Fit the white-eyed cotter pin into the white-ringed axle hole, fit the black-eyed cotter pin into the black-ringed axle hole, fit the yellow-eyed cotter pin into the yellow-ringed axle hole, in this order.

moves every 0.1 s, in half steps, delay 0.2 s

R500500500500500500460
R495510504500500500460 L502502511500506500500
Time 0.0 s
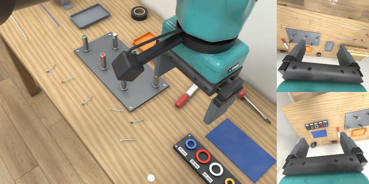C554 R520580312499600500438500578094 L432585396501600500439501579094

R485526509500500500460 L505504527500518500500
R472550518500506500460 L508506540500530500500
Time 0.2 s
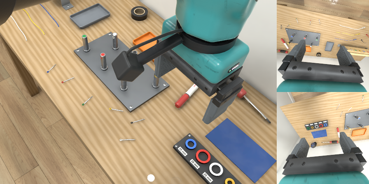C554 R520580312500600500438500578087 L432585397501600500439501579094

R461570525500512500460 L510504549500540500500
R456584529500518500460 L511506547500546500500
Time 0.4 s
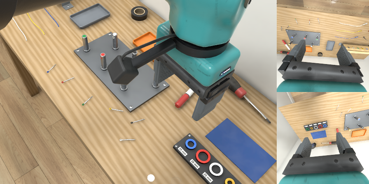C554 R516586314500600500439500580065 L433586401501600500449501586094

R451588528500522500500 L509506546500550500500
R452588527500526500500 L509506541500548500500
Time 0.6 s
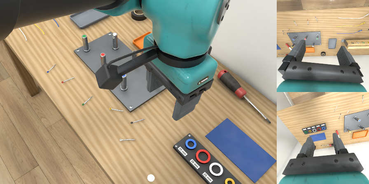C554 R513593316500600500443500582051 L434586406500600499460501592094

R454588528502528501500 L508506540502548501500
R454592528502530501500 L509504539502548501500
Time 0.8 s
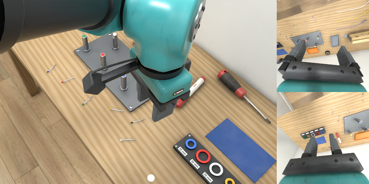C554 R508602319500600499450500587033 L435587410500600499478501598094

R457594527500530500500 L509504539500548500500
R458592525501528498500 L506506539500548500500
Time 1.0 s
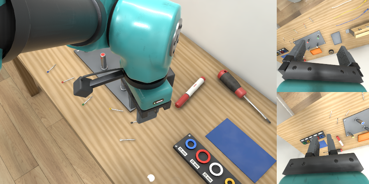C554 R501615323499600500463500593025 L436587416500600500501500600094

R459596524501528498500 L508506540500548500500
R463594521502526501500 L509504539500548500500
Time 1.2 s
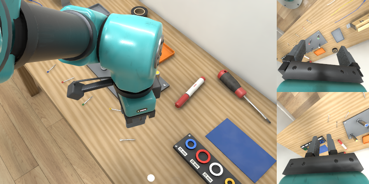C554 R498622325500600499471500596025 L437588419500600499515501599094

R468594520502522501500 L508506543500548500500
R473588516500518500500 L511506547501546498500
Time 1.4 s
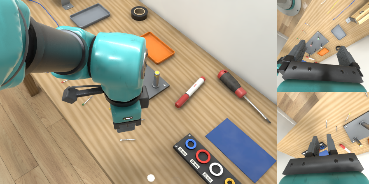C554 R494633327500600500481500598025 L438588423500600499532501595094

R481574512500514500500 L511506547501542498500
R486560508 L508506543502536501500
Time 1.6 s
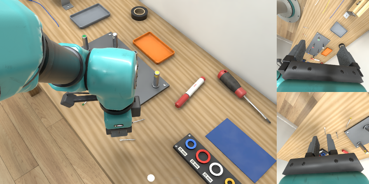C554 R490645330500600500491500600025 L439589429500600500552500585094

R491540504 L507504530502522501500
R496522502 L503502518500510500500
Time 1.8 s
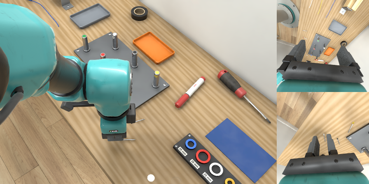C554 R488652331500600499494501600025 L440590434500600500564500577094

L500502507500504500500
R500500500
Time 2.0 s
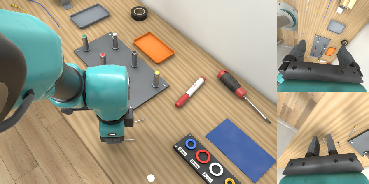C554 R488655331500600500494500600025 L440590436500600500567500574094

hold
hold
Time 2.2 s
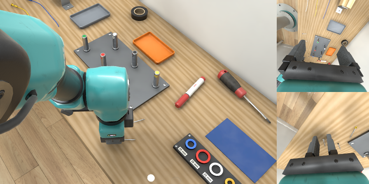C554 R488655331500600500494500600025 L440590437500600500568500573094

R501512498
R501524498
R503526499
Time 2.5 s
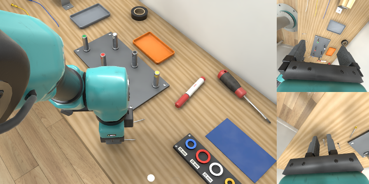C554 R488655331500600500494500600025 L440590436500600500568500573094

R503522499
R501516498
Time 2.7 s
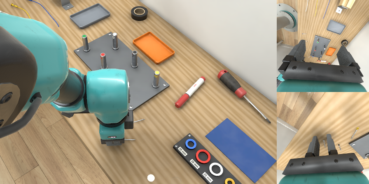C554 R488657331500600500494500600025 L440590436500600500568500574094

R500512500
hold
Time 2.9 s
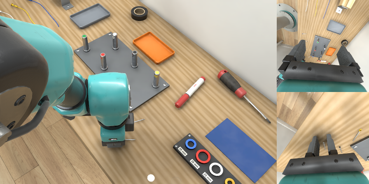C554 R488660331500600500494500600025 L440590436500600500568500574094

hold
hold
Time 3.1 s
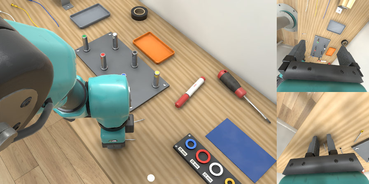C554 R488661331500600500494500600025 L440590436500600500568500574094

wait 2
R499502502
R499498502
R499500502
R500502500
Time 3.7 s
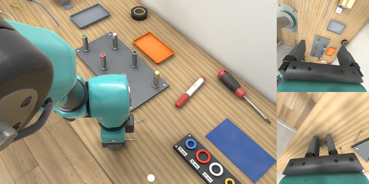C554 R488661331500600500494500600025 L440590436500600500568500574094

hold
R498502499
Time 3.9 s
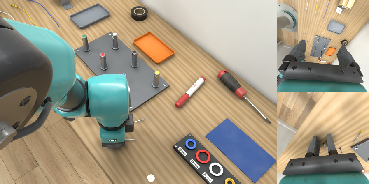C554 R488661331500600500494500600025 L440590436500600500568500574094

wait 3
R500502500500500500476
hold
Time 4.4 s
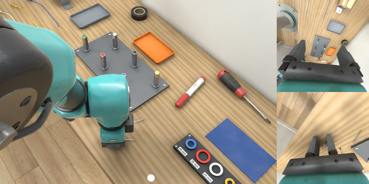C554 R488661331500600500494500600024 L440590436500600500568500574094

hold
hold
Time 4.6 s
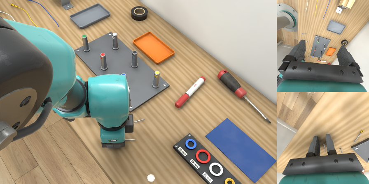C554 R488661331500600500494500600012 L440590436500600500568500574094

hold
hold
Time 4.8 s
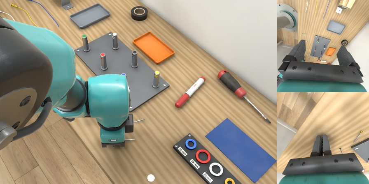C554 R488660331500600500494500600005 L440590436500600500568500574094

hold
hold
R499482502
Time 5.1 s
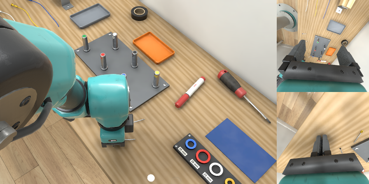C554 R488660331500600500494500600004 L440590436500600500568500574094

R497458508500498500500
R495436530500490500500
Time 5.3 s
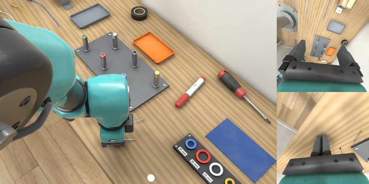C554 R488659331500600500494500600004 L440590436500600500568500574094

R490428553500480500500
R482436576500472500500
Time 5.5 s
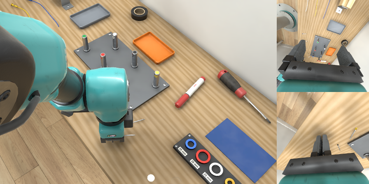C554 R487653334500600500491500600004 L440590436500600500568500574094

R480452591500466500500
R478472595500464500500
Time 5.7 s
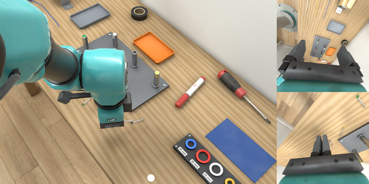C554 R486646339500600500483500599004 L440590436500600500568500574094

R477482597500462500500
R477490592500462500500
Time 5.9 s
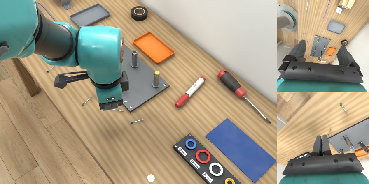C554 R484642349500600500470500596004 L440590436500600500568500574094

R476494594500462500500
R476498594500462500500
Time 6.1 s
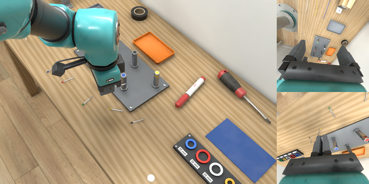C554 R481641360500600500457500590004 L440590436500600500568500574094

R473500599500462500500
R475502600501466498500
